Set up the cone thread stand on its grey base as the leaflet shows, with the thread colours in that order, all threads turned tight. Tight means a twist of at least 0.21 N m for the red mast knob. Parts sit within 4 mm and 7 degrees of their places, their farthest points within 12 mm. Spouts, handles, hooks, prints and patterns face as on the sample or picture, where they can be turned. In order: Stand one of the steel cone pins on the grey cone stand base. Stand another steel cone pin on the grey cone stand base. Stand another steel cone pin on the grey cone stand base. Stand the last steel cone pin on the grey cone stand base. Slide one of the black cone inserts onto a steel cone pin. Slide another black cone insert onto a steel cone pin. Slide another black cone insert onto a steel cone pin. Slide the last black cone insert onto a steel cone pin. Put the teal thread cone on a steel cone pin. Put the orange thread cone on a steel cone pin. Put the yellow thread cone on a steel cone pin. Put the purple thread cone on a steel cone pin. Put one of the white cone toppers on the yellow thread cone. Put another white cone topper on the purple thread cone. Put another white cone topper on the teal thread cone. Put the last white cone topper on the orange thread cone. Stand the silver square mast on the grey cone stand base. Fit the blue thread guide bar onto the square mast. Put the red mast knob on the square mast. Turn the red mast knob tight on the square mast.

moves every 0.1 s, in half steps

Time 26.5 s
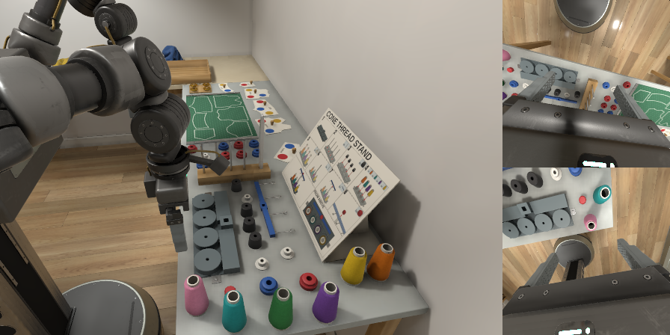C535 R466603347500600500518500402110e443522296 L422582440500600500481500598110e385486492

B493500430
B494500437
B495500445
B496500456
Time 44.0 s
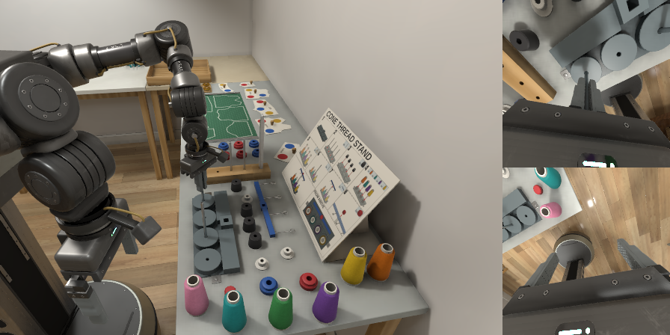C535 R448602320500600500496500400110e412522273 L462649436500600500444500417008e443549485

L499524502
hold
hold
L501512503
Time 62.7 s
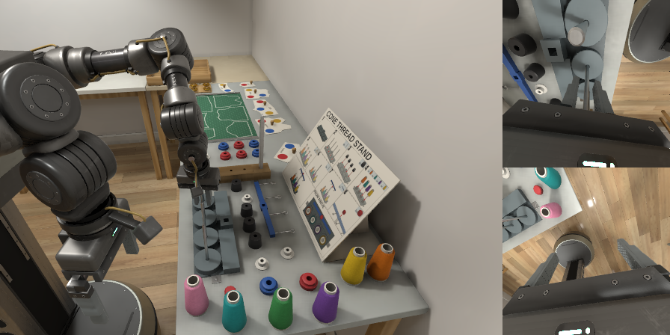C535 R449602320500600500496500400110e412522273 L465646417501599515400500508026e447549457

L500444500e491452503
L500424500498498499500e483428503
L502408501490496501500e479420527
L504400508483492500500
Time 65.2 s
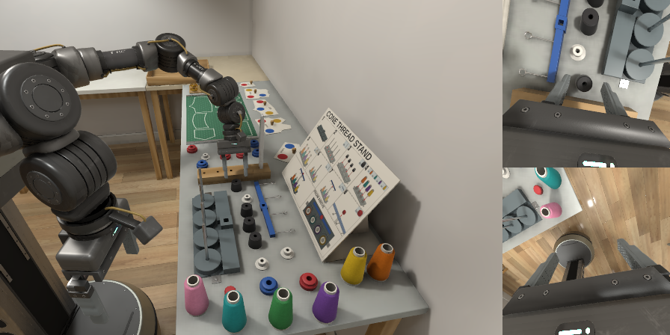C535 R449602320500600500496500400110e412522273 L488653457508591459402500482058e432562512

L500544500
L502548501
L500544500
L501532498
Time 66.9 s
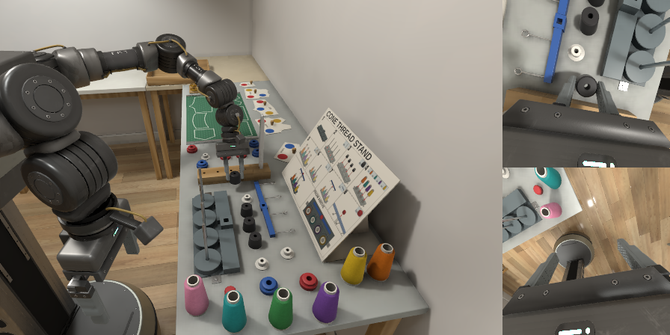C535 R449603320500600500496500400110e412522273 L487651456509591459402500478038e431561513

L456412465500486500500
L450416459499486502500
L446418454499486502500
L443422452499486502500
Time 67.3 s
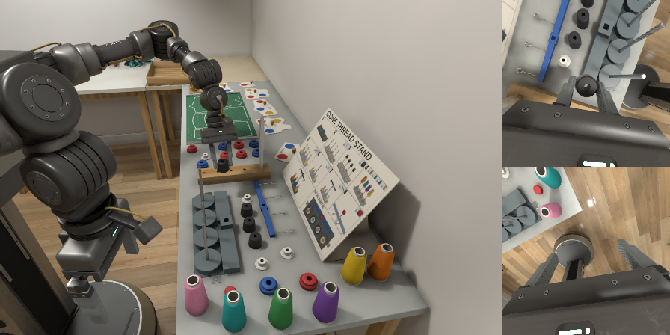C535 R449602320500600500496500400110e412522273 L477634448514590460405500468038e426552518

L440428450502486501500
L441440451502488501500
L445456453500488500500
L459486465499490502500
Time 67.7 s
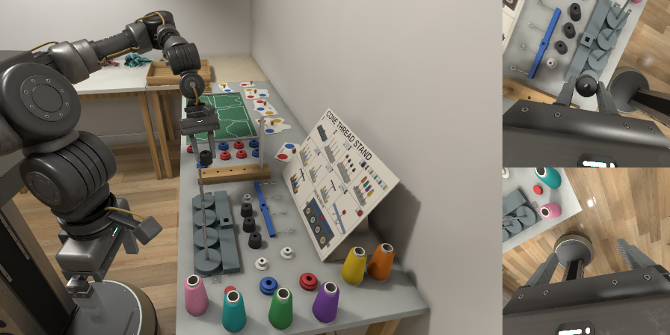C535 R449602320500600500496500400110e412522273 L465621438518591462409501460038e425545517

L474508478499494502500
L490514491
L497508498
hold
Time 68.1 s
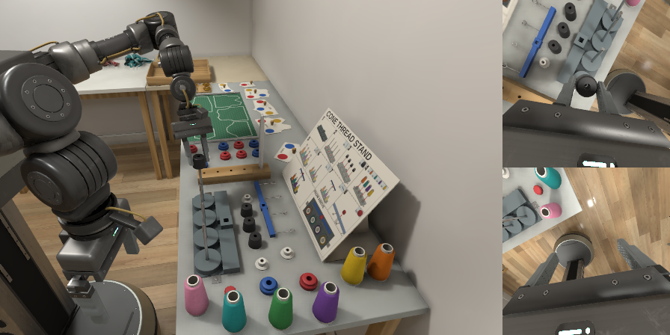C535 R449603320500600500496500400110e412522273 L462623435518591462410500457038e426545516

hold
hold
L500504500
L499510502
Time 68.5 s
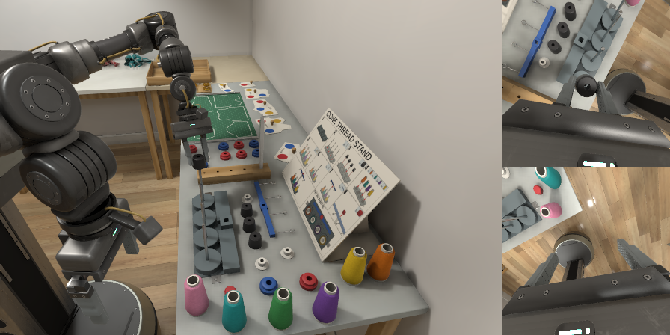C535 R449602320500600500496500400110e412522273 L462623435518591462410500457038e426545516

L499518502
L500522500
L500532500e505514496
L500546500
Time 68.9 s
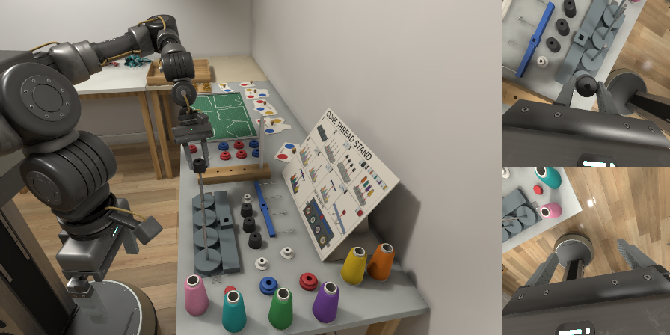C535 R449602320500600500496500400110e412522273 L462628435518591462410500457038e427548516

L500562500
L500574500
L500580500
L500580500
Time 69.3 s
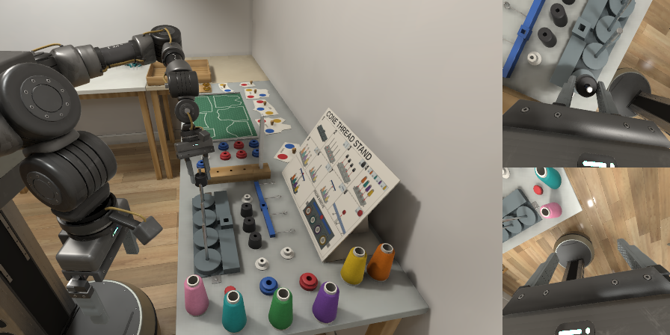C535 R449602320500600500496500400110e412522273 L462642435518591462410500457038e429557515

L498576499
L497570501e506540492
L499552502
L500536500
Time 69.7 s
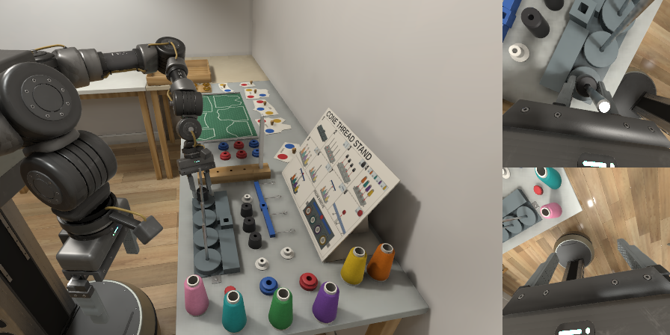C535 R449602320500600500496500400110e412521273 L462656435518591462410500457038e430566514

L500518500
hold
hold
L500502500500500500514
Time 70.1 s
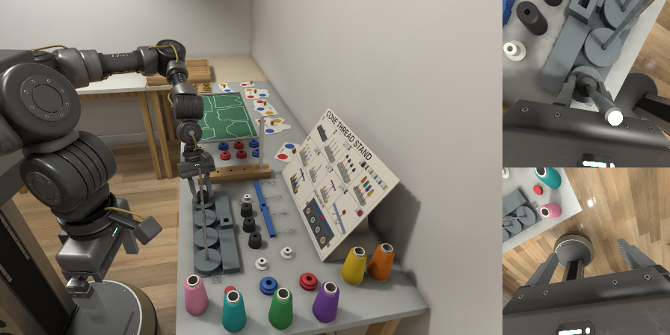C535 R449603320500600500496500400110e412522273 L462658435518591462410500457038e430567514

hold
hold
hold
L500496500
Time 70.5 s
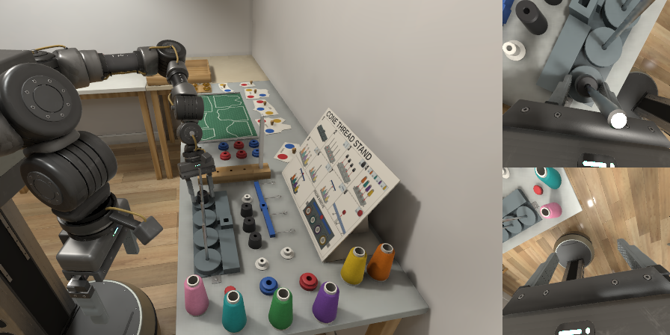C535 R449603320500600500496500400110e412522273 L462658435518591462410500457052e430568514

L498484499
L500470500
L500454500
L500440500
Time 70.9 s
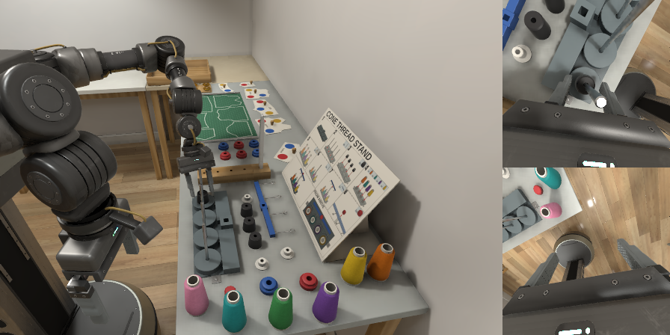C535 R449602320500600500496500400110e412522273 L462651435518591462410500457052e430564514

L500428500
L500418500500498500500
L502404501500490500500
L506394499502482501500e491422496
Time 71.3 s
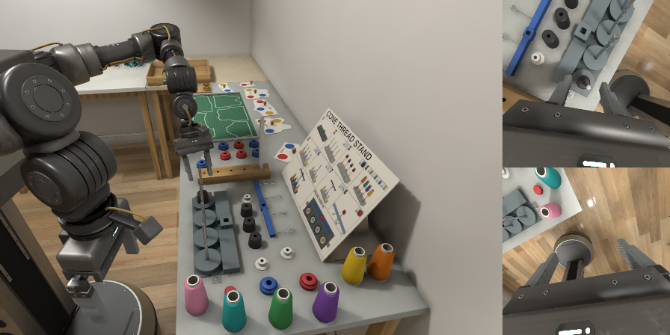C535 R449603320500600500496500400110e412522273 L462634435520590462412500453052e428554516

L517396497502478501500
L530414491500478500506
L556456485500478500500
L579500479500480500500
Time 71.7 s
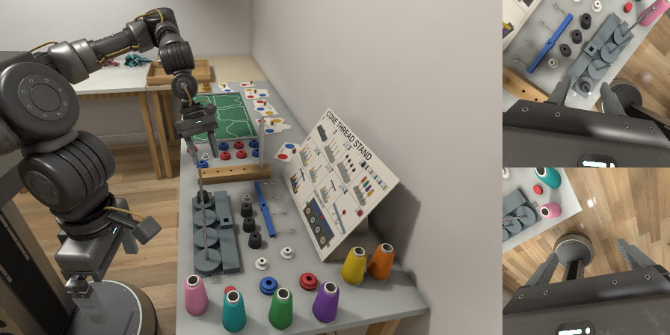C535 R449602320500600500496500400110e412522273 L470620433525591466420500440058e428542513

L589542475502478501500
L589564475500476500500
L583578477501476498500
L577584479501476498500e536552442
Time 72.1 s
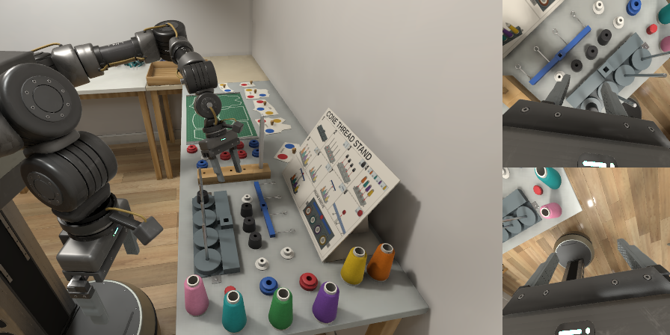C535 R449603320500600500496500400110e412522273 L488633428530591471431500428058e437550501

L567588483499476497500e532552442
L558590486499476497500e526558447
L539578492501482498500
L521558497500488500500
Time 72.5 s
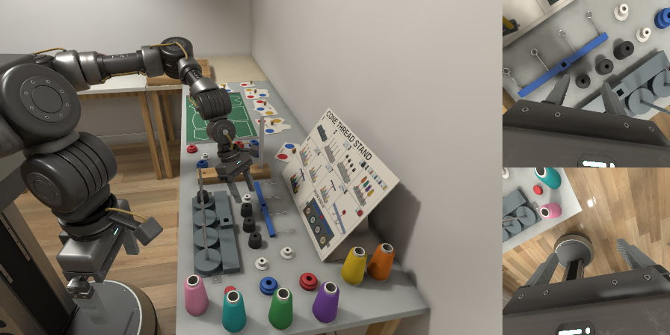C535 R449603320500600500496500400110e411523273 L498649426534591476442500419058e442560490

L508530498498492499500
L502512501
L500502500501500498500
L500500500
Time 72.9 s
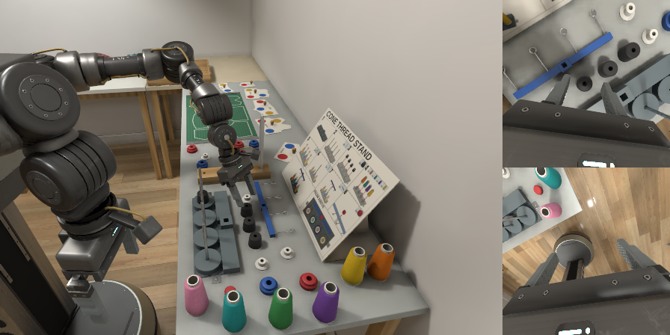C535 R449602320500600500496500400110e411522273 L499651426535591476443500418058e443563489

hold
L500508500
L499520502
L499536502
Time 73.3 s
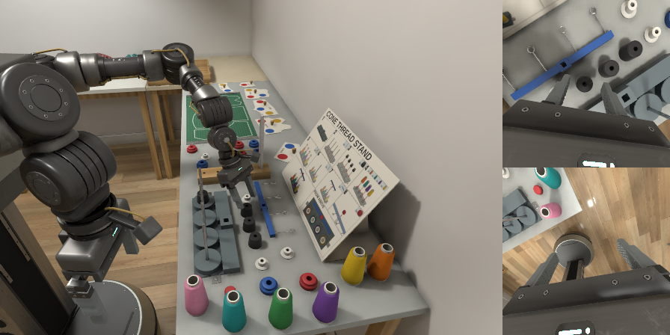C535 R449602320500600500496500400110e411522273 L499654426535591476443500418058e443564489

L500546500
L500548500
L500538500
L500524500
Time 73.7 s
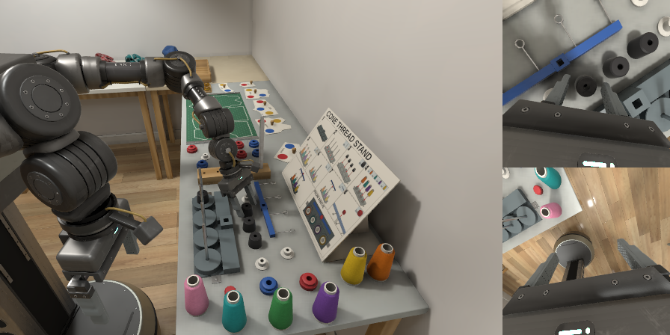C535 R449603320500600500496500400110e411522273 L499663426535591476443500418058e443570488

hold
hold
L500500500
L500500500500500500460
L499500502500500500460
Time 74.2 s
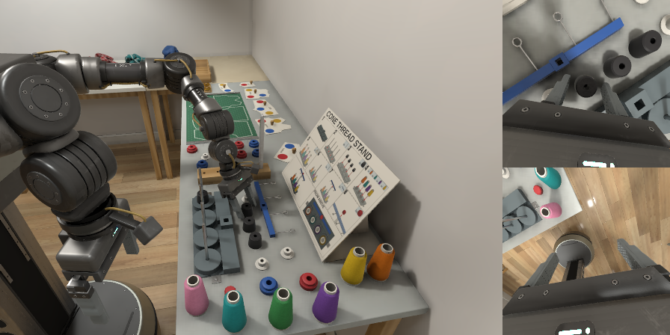C535 R449602320500600500496500400110e411522273 L499663426535591476443500418056e443572487

L500498500500500500460
L500498500500500500460
L500500500500500500490
L500500500500500500490
L500490500500500500490
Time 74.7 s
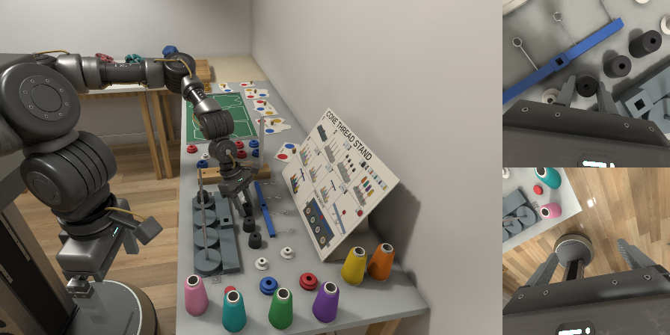C535 R449603320500600500496500400110e411522273 L499663426535591476443500418038e443571487

L500470500
L494446498500494500500
L481424497500484500500
L465410491500476500500
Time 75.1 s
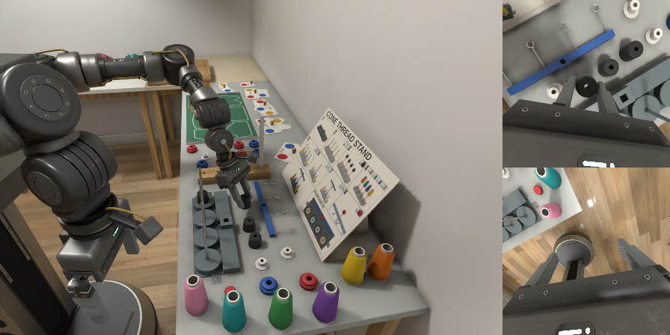C535 R449603320500600500496500400110e411522273 L496651425537591479449500414038e443565489

L452410485500472500500e498432496
L443412481500472500500
L436416481502470501500
L431420480502470501500
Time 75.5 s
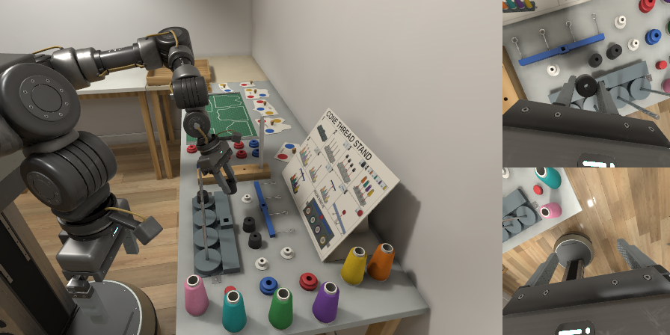C535 R449603320500600500496500400110e411522273 L485634422540590486468500405038e443552488

L428422478502470501500
L426434477502472501500e494414445
L426446477502474501500e487400433
L437470482502478501500e486420438
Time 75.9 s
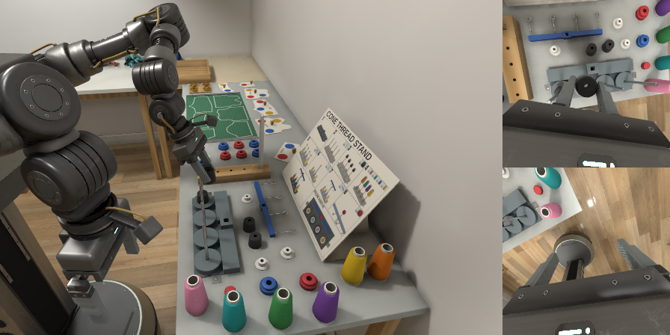C535 R449602320500600500496500400110e411522273 L471621417543590494485500401038e441536478

L456500487501484503500e495464453
L476516493499488502500
hold
hold
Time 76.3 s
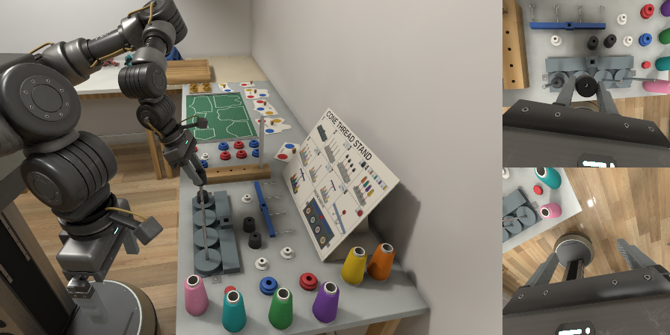C535 R449603320500600500496500400110e411522273 L466623416542591497493500400038e441532471

hold
hold
L498500499
hold
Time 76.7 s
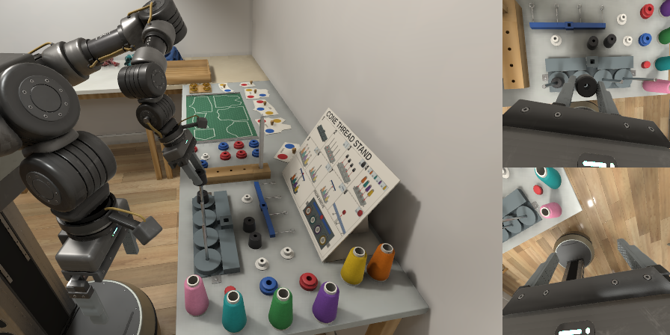C535 R449602320500600500496500400110e411522273 L466623415542591497492500400038e441532471

L500504500
L500508500
L498514499
L498518499
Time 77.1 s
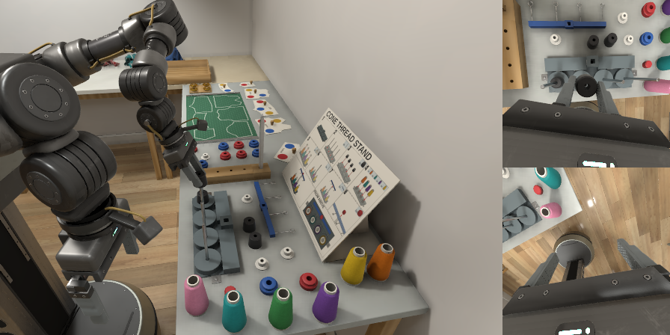C535 R449602320500600500496500400110e411522273 L466625415542591497492500400038e442533471

L500528500
L499540502
L499554502
L499568502
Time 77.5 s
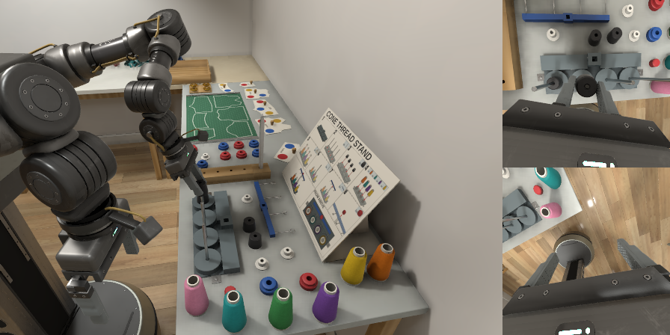C535 R449602320500600500496500400110e411522273 L466634416542591497492500400038e444539470

L502576501
L500582500
L499580502e511560491
L499574502
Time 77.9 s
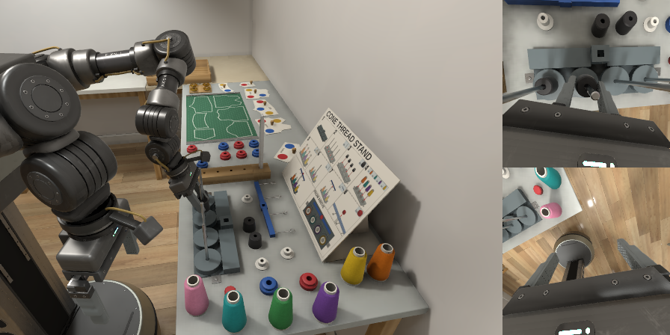C535 R449603320500600500496500400110e411522273 L466650416542591497492500400038e447552468

L499560502
L499546502
L500526500
L500510500
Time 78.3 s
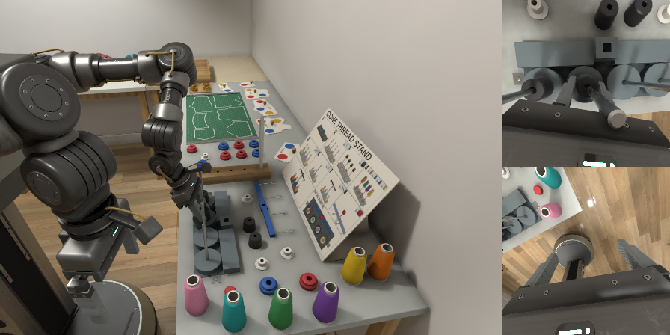C535 R449602320500600500496500400110e411522273 L466658416543590497492500400038e447560467

hold
hold
hold
L500504500502500501514
hold
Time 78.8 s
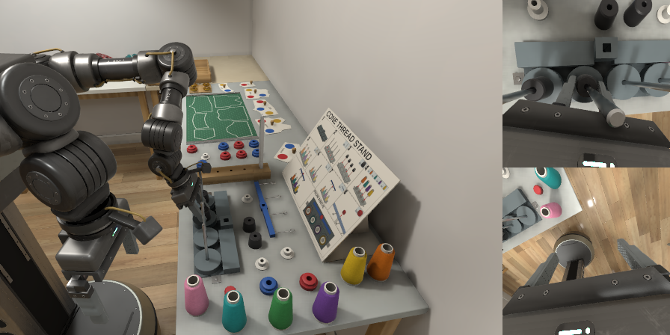C535 R449602320500600500496500400110e411523273 L466658416543590497492500400039e447560467

hold
L500502500
hold
hold
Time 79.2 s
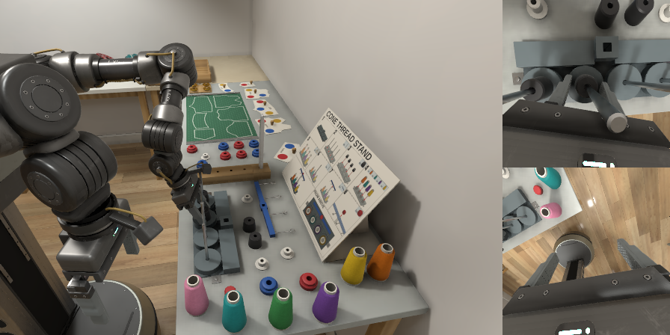C535 R449603320500600500496500400110e411523273 L466658416542591497492501400052e447560467

L500492500
L500480500
L500462500
L500446500
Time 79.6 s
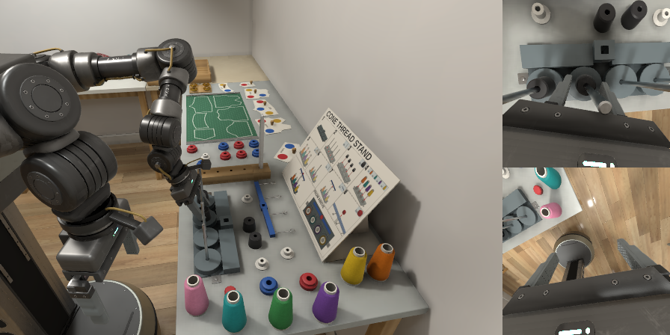C535 R449603320500600500496500400110e411522273 L466653416542591497492500400052e447557467

L500430500
L499422502e489432509
L511424498500504500500e487436513
L531436494500508500500e488452518
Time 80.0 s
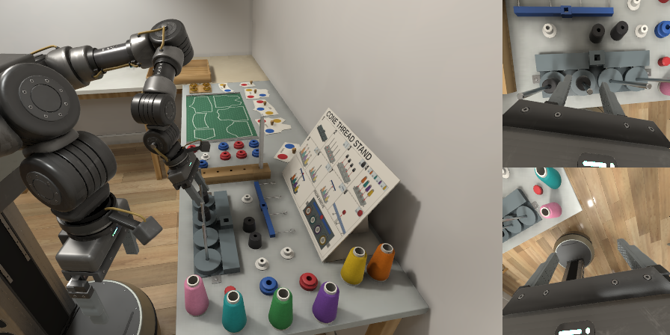C535 R449603320500600500496500400110e411523273 L468638416542590496491500400052e445545469

L558458489500512500500e493478522
L582486485499516502500e500506514
L600514483499518502506e506526506
L603532483500518500500
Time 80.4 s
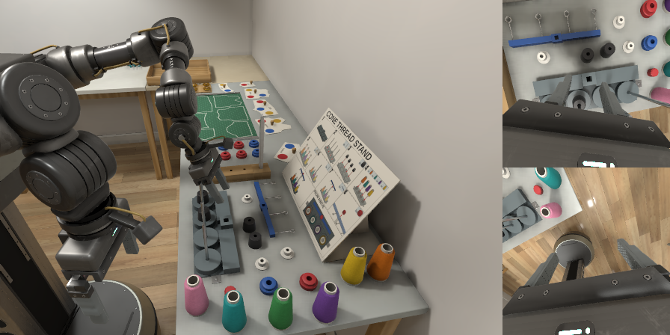C535 R449602320500600500496500400110e411522273 L484637413541591492480500402058e445544472

L596548483499518497500
L583558484498518499500
L563562489498516499500
L538556494500512500500
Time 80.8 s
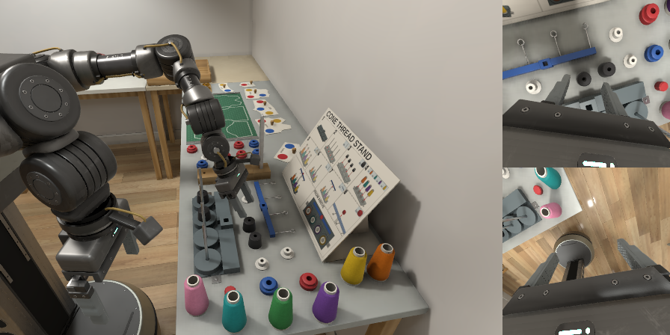C535 R449603320500600500496500400110e411522273 L500648410540591487469500405058e447555468

L517540497499508497500
hold
L500504500
L498500499500500500500
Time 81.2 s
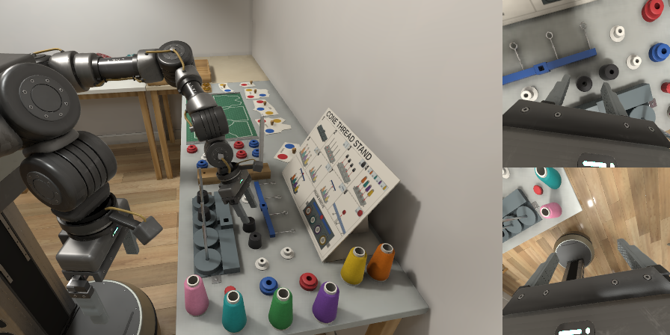C535 R449602320500600500496500400110e411522273 L501651410540590486467500406058e447559468

hold
hold
L500514500
L499530502
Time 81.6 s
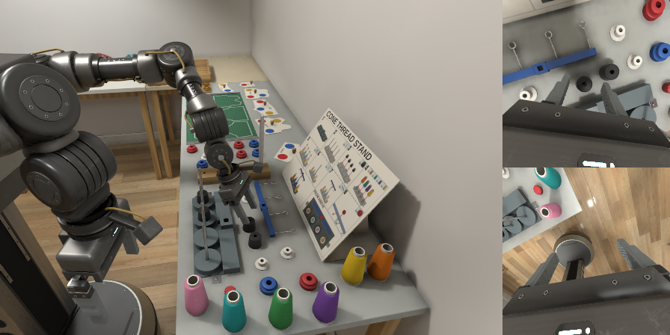C535 R449602320500600500496500400110e411522273 L501653410540591486467500406058e447559467

L499544502
L500548500
L500544500
L500532500
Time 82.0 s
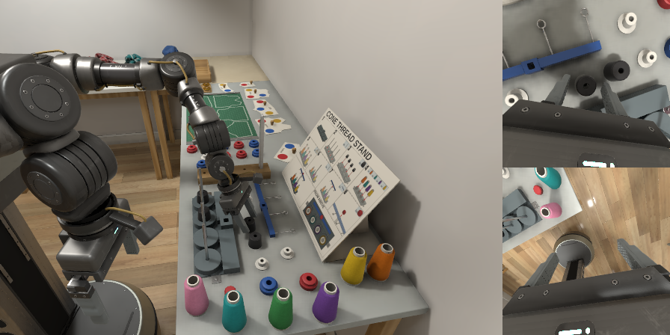C535 R449603320500600500496500400110e411522273 L501662410540591486467500406058e448566466

L500516500
hold
hold
L500500500500500500460
L500500500500500500460
